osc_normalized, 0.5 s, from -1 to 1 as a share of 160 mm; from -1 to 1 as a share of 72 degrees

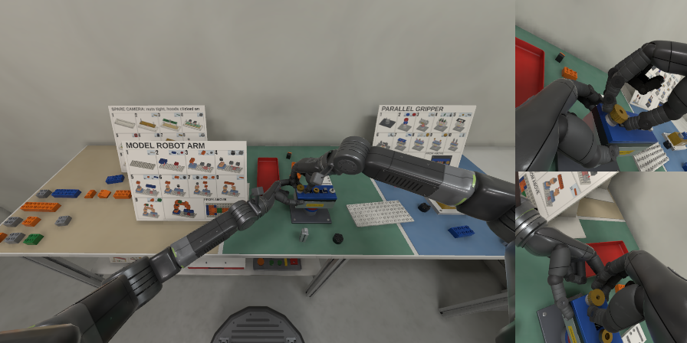R 477 -147 991, 0 -1 -100, 76 65 -1, 20, tips 15 26 124, 24 62 126, 6 61 126, -10 40 66, -22 39 59. L 477 -148 953, 0 -98 -21, -100 0 0, 53, tips 15 -12 124, 24 -80 125, 6 -80 126, -10 -42 56, -22 -42 51. Base. Head 0 45. Camera 74 -2 1469, 71 0 -71, 0 -100 0

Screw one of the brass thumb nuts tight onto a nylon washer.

[-0.001, 0.001, 0.000, 0.000, -0.004, -0.359, 0.94, 0.005, 0.077, -0.016, -0.005, -0.025, -0.010, 0.000, -0.034, -0.010, 0.000, 0.000, -0.027, 0.005, 0.006, -0.027, 0.000, 0.000, 0.000, 0.000, 0.000, 0.000, 0.21, 0.000, 0.000, 0.000, 0.000, 0.000, 0.000, 0.000, 0.000, 0.000, 0.000, 0.000, 0.000, 0.000, 0.000, 0.000, 0.000, 0.000, 0.000, 0.000, 0.000]
